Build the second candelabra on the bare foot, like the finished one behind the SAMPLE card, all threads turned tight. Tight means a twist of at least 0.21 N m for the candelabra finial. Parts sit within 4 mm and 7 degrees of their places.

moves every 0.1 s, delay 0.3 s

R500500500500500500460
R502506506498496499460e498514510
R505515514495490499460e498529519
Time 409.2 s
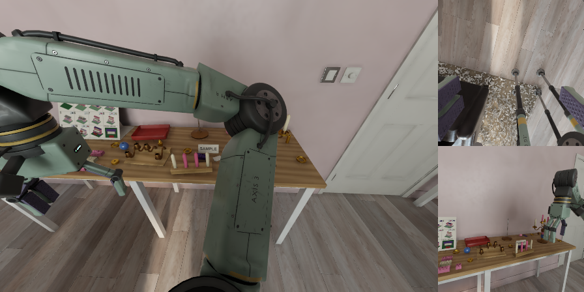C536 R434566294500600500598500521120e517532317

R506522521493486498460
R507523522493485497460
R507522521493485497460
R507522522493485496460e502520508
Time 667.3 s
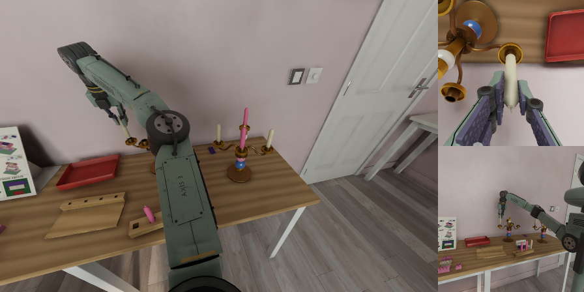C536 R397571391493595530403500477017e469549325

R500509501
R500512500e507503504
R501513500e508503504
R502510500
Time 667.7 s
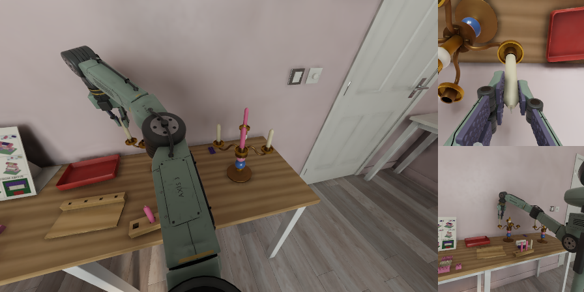C536 R397574393494595530403501477017e467550324

R500507500
R500504500
hold
hold
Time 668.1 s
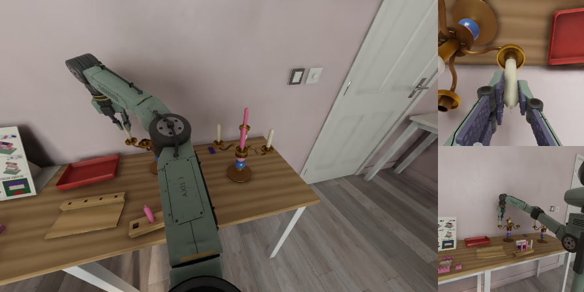C536 R397579393494595530403501477017e471551326

hold
R500501501500500499519
hold
hold
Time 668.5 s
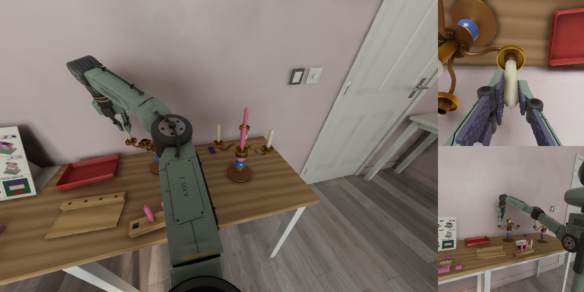C536 R397579393494595530403501477017e471552326

hold
hold
hold
hold
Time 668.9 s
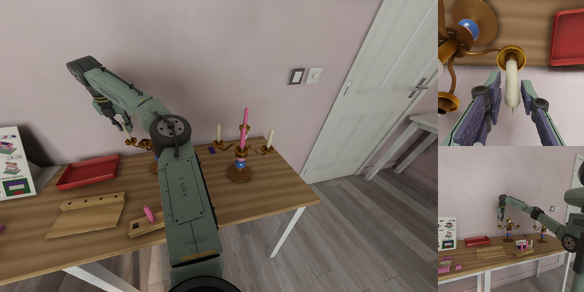C536 R397580393495595530403502477031e470552326

hold
hold
hold
R501481497
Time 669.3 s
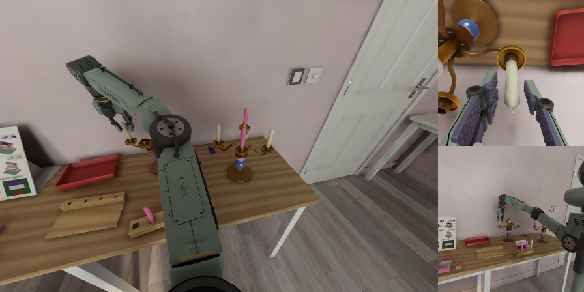C536 R397580393495595530403502477036e470552326

R503463493500500500508
R511458484499502500500
R522465478497506500500
R532473473496509500500e532482501
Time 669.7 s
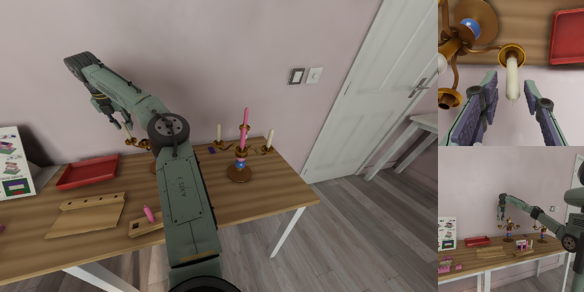C537 R397574392495595530403502477036e470551325

R537479468495511499500e540484501
R540492464495512499500
R541505464495512499500
R541518465494512500500
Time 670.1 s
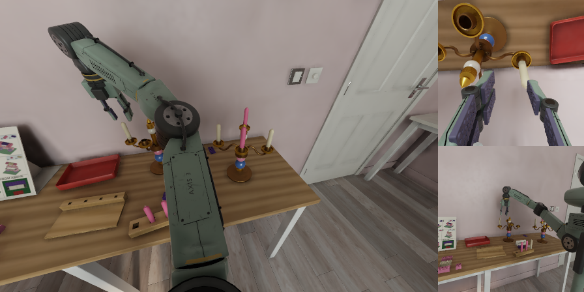C536 R407560382497596527401501486044e476543324

R538524467494512500500e547511505
R536530467494512500500e545513503
R536532468494512500500e544514500
R536534468493513501500e546507494
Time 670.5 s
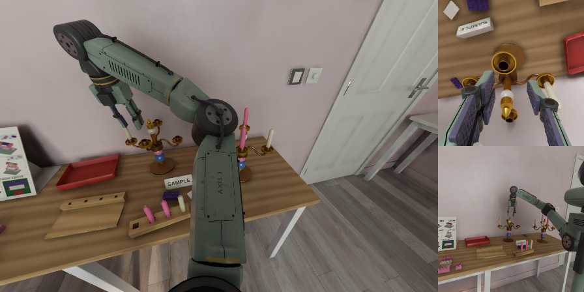C536 R425565365501598520400500505044e502544326

R535534468493513501500e545504490
R534533469494512501500e542510491
R535534469494512501500e541517491
R534533469494512501500e541518489
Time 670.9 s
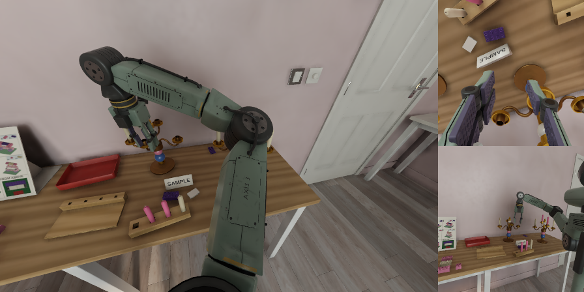C536 R438577353503599514402500521044e517547325

R534533469494512502500e540519487
R534533469495512502500e541517483
R532530471495511502500e540504475
R525525476496509502500e532500476
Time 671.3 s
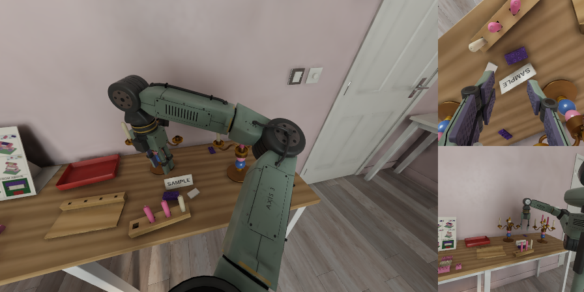C536 R452590340503600506407500537044e534552321

R517517483497506501500e521502484
R509509492498503500500
hold
hold
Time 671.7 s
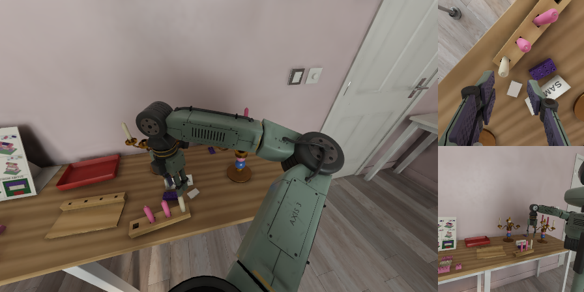C536 R464602329500600501414499551044e551556312

R500500500
R500502499500500500486
R500512499
R500523500
R499529500
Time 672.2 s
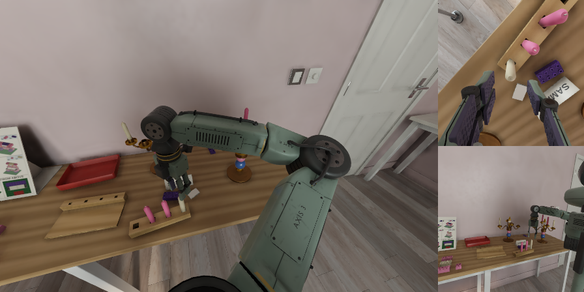C536 R466603328500600500415500552044e553557310

R499528499e502511502
R500521499e502507500
R500512500e502505500
R500506500e502503500
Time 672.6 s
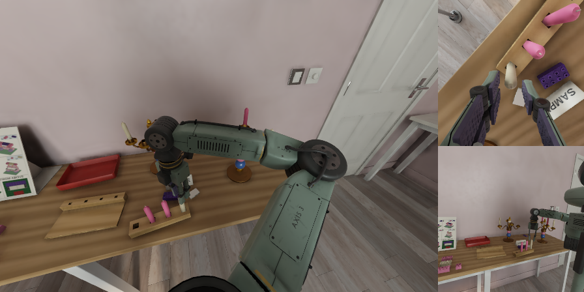C536 R466612328500600500415500552030e554561311

hold
hold
R500500500500500500482
hold
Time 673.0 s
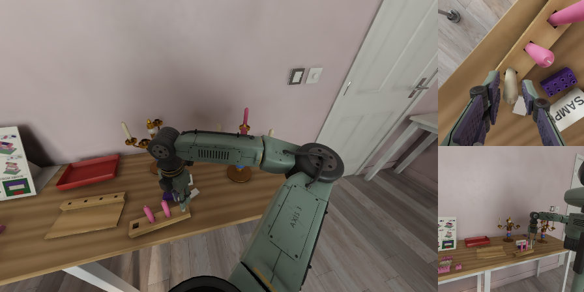C536 R466618327500600500415500552030e554563311

hold
hold
hold
hold
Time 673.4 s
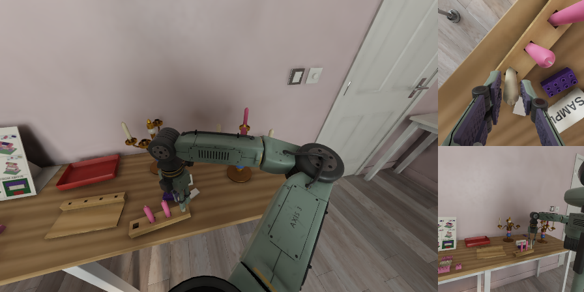C536 R466618327500600500415500552023e554563311

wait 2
R500486500
R500472502
R498463508e495482499
R496458517e489480502
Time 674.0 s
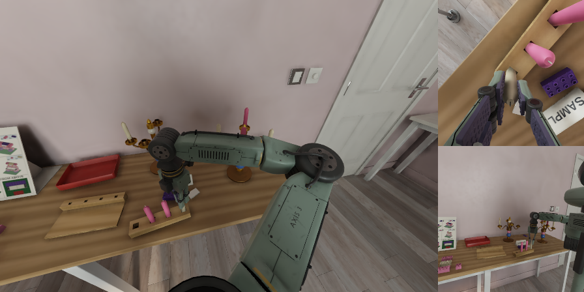C536 R466618327500600500415500552016e554563311

R494460528e484482506
R492465537e480486510
R490466543e476486512
R490466544e474486512
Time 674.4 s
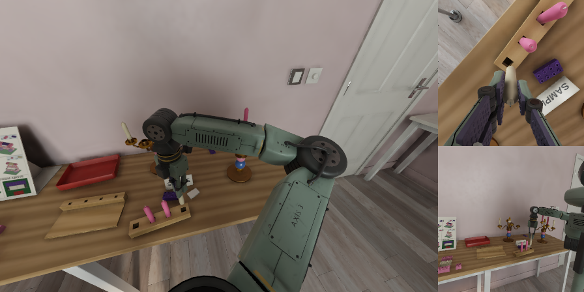C536 R465603331500600500415500552016e552557311

R491466543e472485511
R491467543e471486510
R490467544e467486511
R490470545e464487511
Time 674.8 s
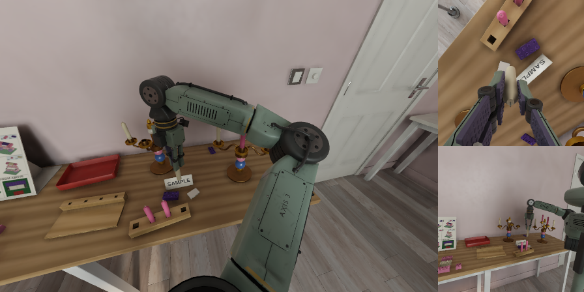C536 R461588348500600499415500552016e542551316

R490475547e460490511
R489482549e456494512
R489491552e452498512
R489499551e451501511
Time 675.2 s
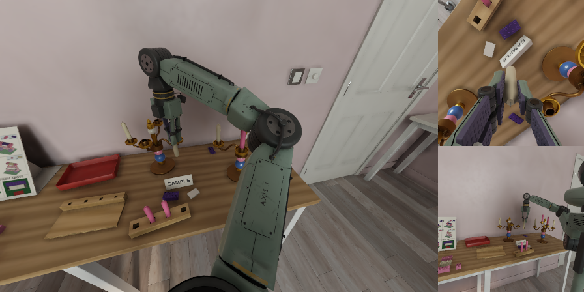C536 R457574367500600499415500552016e528545321

R491505540e460504508
R494507527e472504505
R498505514
R500502505
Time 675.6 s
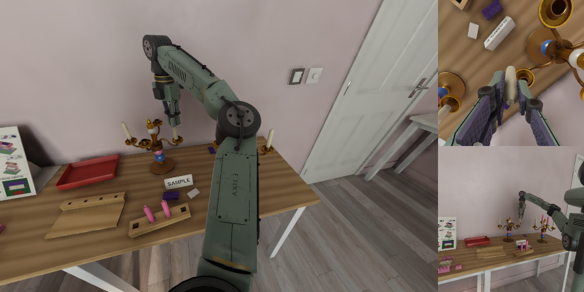C536 R453569388499600498415500552016e507544326

hold
hold
R501504502500500501500
R502507504500500502500
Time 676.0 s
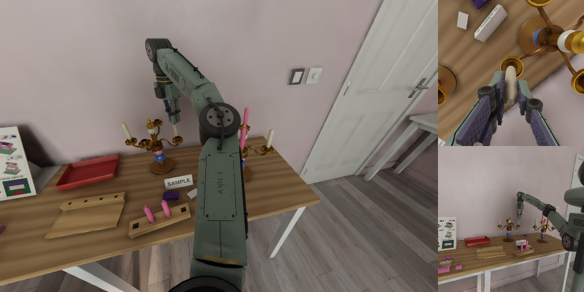C536 R451571395500600500415500552016e500545327

R502509503
R500510501
R499512500
R499514500
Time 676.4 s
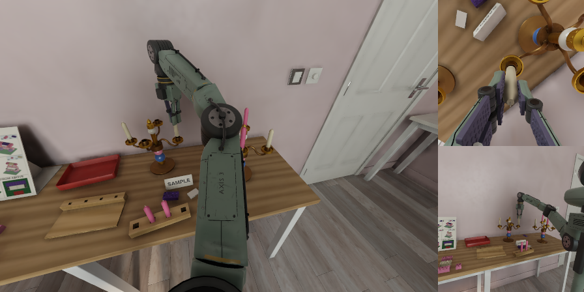C536 R452572395499600500415499552016e501546327

R499512500
R499508500
R500504500
hold
